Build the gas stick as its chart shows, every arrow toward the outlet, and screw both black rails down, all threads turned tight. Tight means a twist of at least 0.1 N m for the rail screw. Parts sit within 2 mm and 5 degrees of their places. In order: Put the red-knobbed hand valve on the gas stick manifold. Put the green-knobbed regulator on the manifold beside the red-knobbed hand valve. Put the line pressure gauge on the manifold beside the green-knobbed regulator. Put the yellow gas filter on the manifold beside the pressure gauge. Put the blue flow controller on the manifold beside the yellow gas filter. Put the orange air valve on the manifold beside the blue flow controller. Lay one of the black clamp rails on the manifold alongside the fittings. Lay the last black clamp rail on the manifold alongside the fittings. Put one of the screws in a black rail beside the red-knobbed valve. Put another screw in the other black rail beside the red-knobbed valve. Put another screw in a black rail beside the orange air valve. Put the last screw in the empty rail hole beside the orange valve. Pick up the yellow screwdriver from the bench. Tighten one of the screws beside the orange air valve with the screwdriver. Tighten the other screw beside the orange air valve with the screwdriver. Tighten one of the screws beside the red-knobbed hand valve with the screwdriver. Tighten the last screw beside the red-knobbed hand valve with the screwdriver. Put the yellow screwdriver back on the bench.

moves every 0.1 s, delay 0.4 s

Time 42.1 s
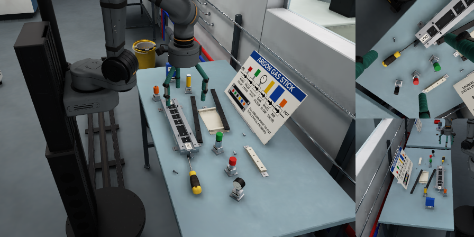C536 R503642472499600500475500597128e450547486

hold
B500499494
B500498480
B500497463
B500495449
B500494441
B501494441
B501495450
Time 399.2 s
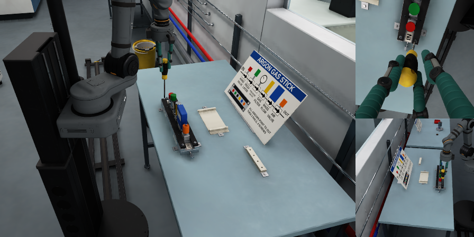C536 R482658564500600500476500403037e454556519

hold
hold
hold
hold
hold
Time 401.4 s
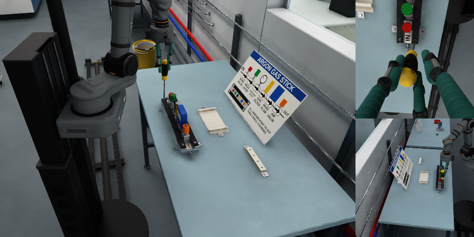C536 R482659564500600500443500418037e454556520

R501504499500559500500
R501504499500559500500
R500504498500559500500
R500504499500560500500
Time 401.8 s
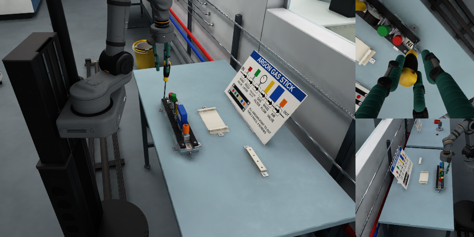C536 R482659563500600500400500493037e450556523

R499504499500560500500
R499504500500559500500
R499504500500559500500
R500504500500559500500
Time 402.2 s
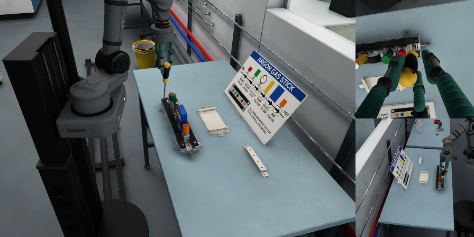C536 R482659563500600500432499573037e447556525

R500504501500559500500
R500504501500560500500
R500504501500560500500
R500504501500559500500
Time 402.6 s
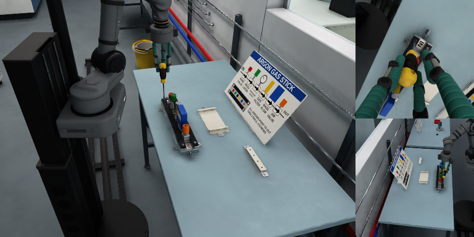C536 R482659562500600500515500599037e444556527

R500504501500559499500
R501504501500559499500
R501504501500555500500
R502504500500535500500
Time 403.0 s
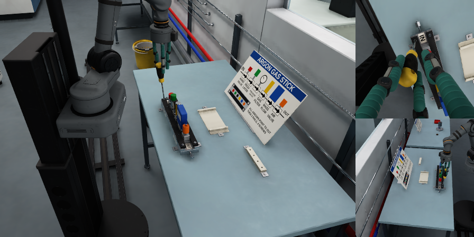C536 R481659563499600500587501550037e443557529

hold
R501503500
hold
hold
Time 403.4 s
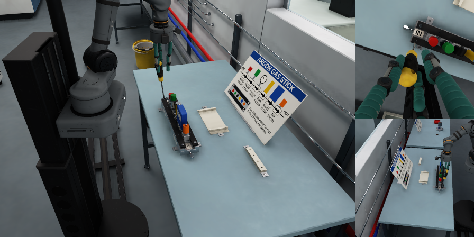C536 R481659563499600500596501471037e441557530

R501500500
R501496500499496499500
R501496499499476499500e497500500
R500498499500454499500e499499499
R500500499500443500500
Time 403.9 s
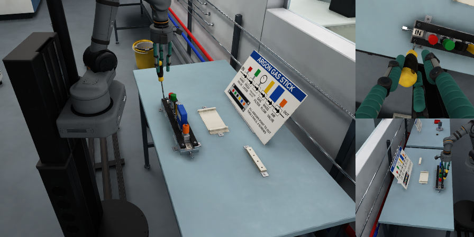C536 R481659563499600500594501467037e441557530

R501500498500441500500
R502500498500442500500
R501500499500442500500
R501500499500442500500
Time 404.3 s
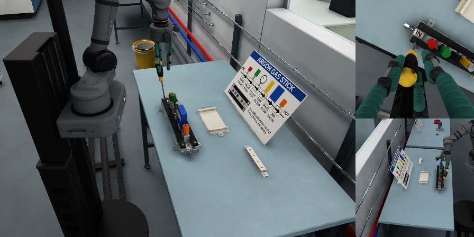C536 R481658563500600500600500502037e440557530

R502500500500442500500
R502500500500441500500
R501500500499441500500
R501500501499442500500e505500498
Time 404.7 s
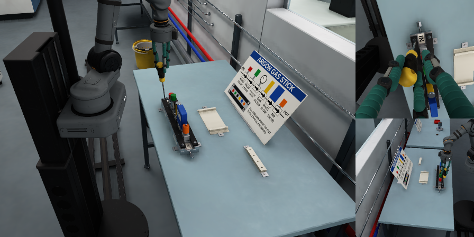C536 R482658562500600500561500580037e442556528

R501500501500442500500
R501500502500441500500
R501499501500441500500
R501500501500442500500
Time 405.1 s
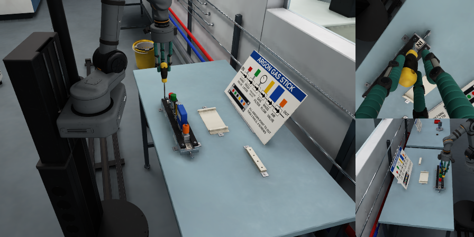C536 R483658562500600500476500597037e445556525

R500500501500442500500
R499500502500442500500
R499500502500442500500e505500497
R499500501500441500500
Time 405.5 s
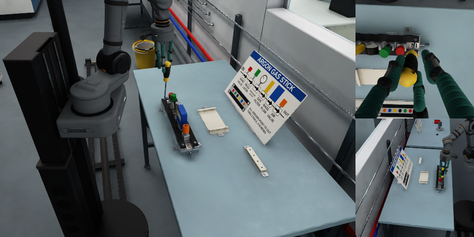C536 R483658563500600500409500541037e448555524

R498499501500441499500
R498499500500442499500
R499500500500446500500
R499500500500466500500
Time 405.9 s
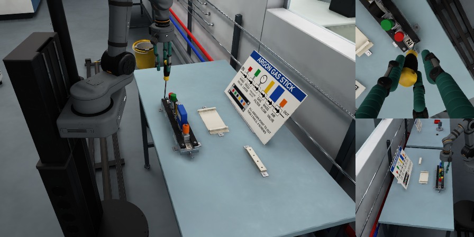C536 R483658563500600500410500455037e451555522

hold
R500500500500499500500
R500500500
hold
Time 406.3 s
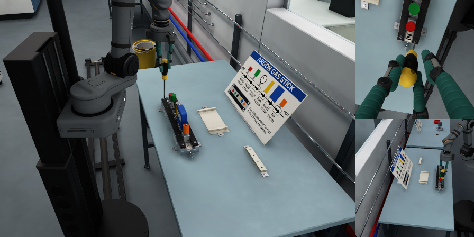C536 R482658564500600500477500403037e454556519

hold
hold
hold
hold
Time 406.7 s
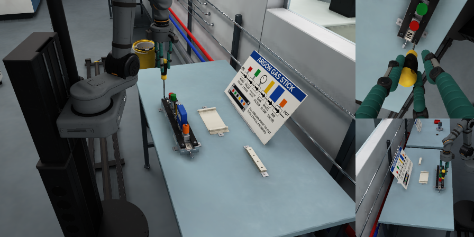C536 R482658564500600500487500401037e455556519

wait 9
R499502500
R499504500
R499504501
R500503501500504500500
R501504500500524500500
R502504500500547500500
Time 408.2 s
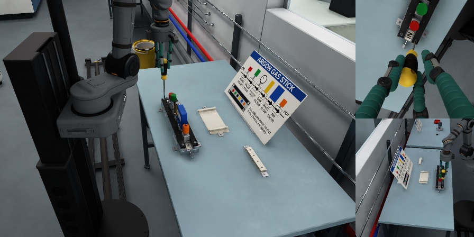C536 R482658564500600500486500401037e455556519

R502504500500557500500e492500507
R502504500500559500500e491500508
R502504499500559500500e492500507
R502504499500559500500e492500506
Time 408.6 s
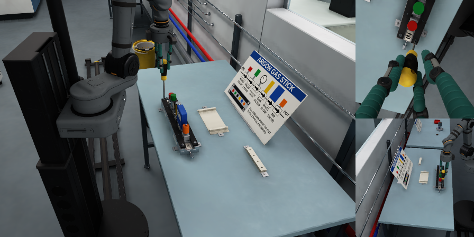C536 R482659564500600500471500404037e455556520

R501504498500559500500
R501504498500559500500
R501504498500560500500
R500504499500560500500
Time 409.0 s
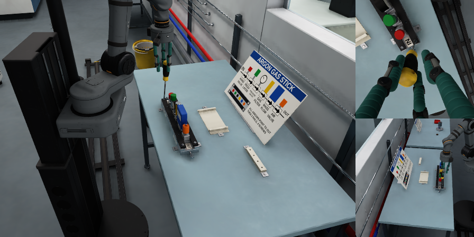C536 R482659563500600500408500461037e451555523

R500504499500559500500
R499504499500559500500
R499504500500559500500
R499504500500559500500
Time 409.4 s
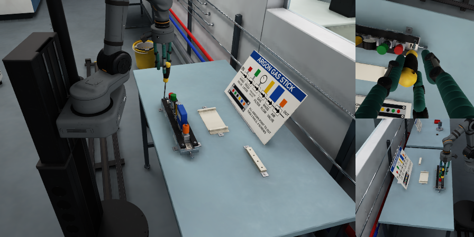C536 R482659563500600500412499547037e448556524

R500504500500560500500
R500504501500560500500
R500504501500559500500
R500504501500559500500
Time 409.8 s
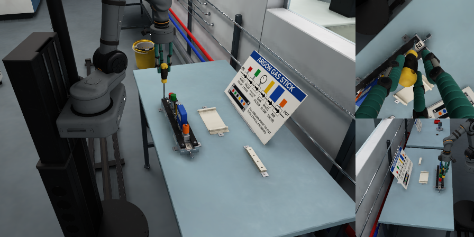C536 R482659562500600500482500598037e445556526

R500504501500559500500
R501504501500559500500
R501504501500559500500
R501504501499555499500
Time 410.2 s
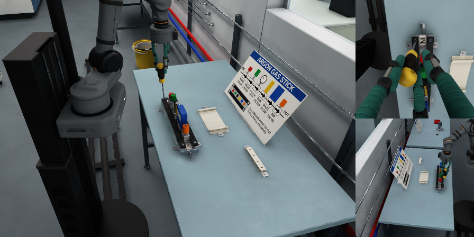C536 R481659562499600500565500576037e443556528

R501504501499535499500
hold
hold
hold
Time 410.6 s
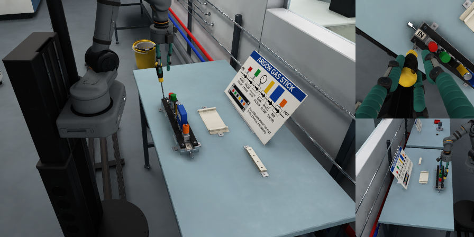C536 R481659563499600501600501497037e441557530

hold
R501500499
R501497499499496499500
R501496499499476499500e497500500
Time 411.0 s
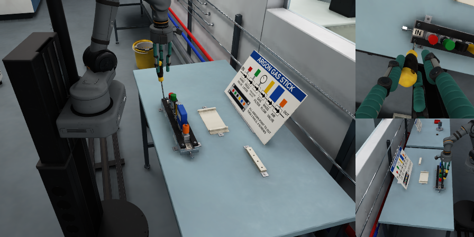C536 R481659563499600500594501467037e441557530

R501497499500453499500e499499499
R500499499500443500500
R501500498500442500500
R502501498500442500500
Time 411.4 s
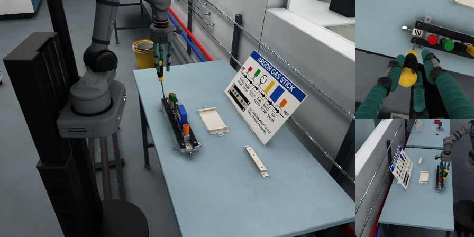C536 R481658563500600500596500474037e440557530

R501500499500442500500
R501500499500441500500
R502500499500441500500
R502500500500442500500
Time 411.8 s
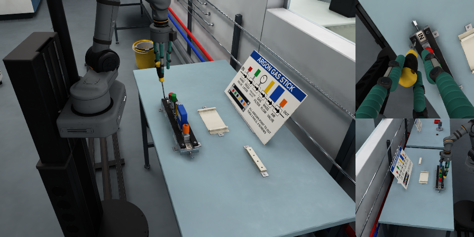C536 R482658562500600500583500555037e441556529

R501500500500442500500
R501500501500442500500
R502500501499441500500e506500498
R502500501499441500500
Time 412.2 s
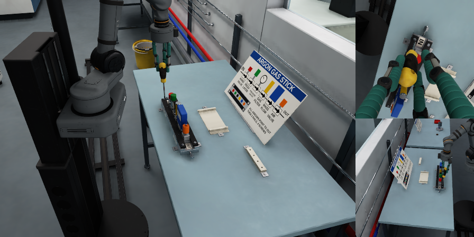C536 R482658562500600500509500600037e443556526

R500500502500442500500
R500500502500442500500
R500500501500442500500
R499500501500441500500
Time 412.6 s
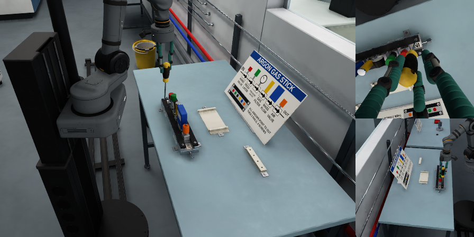C536 R483658562500600500428500569037e446556525

R499499502500441500500
R499499502500442500500
R499500501500442500500e505500497
R498500500500442500500
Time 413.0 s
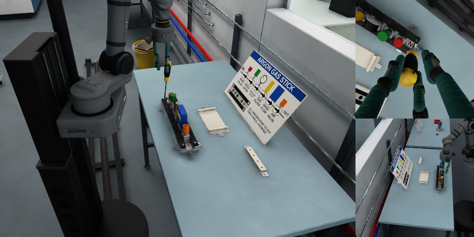C536 R483658563500600500401500487037e450555523

R498500500500446499500
R499500500500466499500
R500500500500488500500
hold
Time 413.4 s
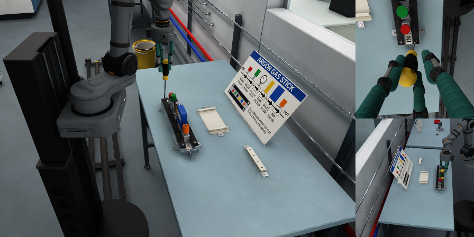C536 R483658563500600500448500415037e453555521

hold
hold
hold
hold
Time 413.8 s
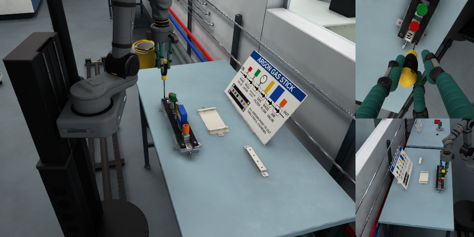C536 R482658564500600500487500401037e455555519

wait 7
R499502501
R498503501
R498504501
R500503500500504500500
R501503500500525500500
R502503500500547501500
